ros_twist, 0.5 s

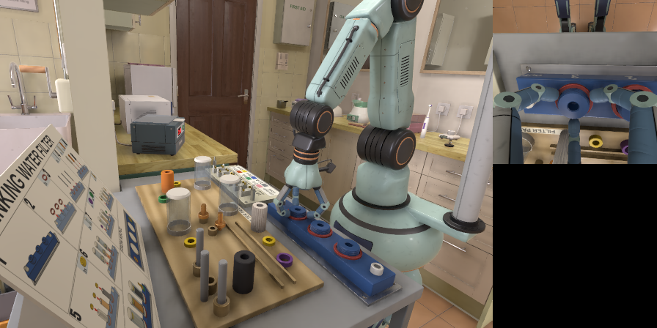R 264 -10 44, -5 -7 -100, 51 85 -9, 50, tips 0 -34 137, 28 15 134, -29 15 134. Base. Camera 719 475 382, -49 -82 -31, -87 50 6

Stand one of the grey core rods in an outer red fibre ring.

twist: {linear: {x: 0.001, y: 0.000, z: 0.007}, angular: {x: 0.00, y: 0.00, z: 0.00}}
gripper: {position: 0.064}
thumb: {thumb_x: 0.000, thumb_y: -0.006, thumb_z: 0.005}
index: {index_x: 0.008, index_y: 0.007, index_z: 0.011}
middle: {middle_x: -0.008, middle_y: 0.007, middle_z: 0.011}
cmd_vel: {linear: {x: 0.000, y: 0.000}, angular: {z: 0.000}}
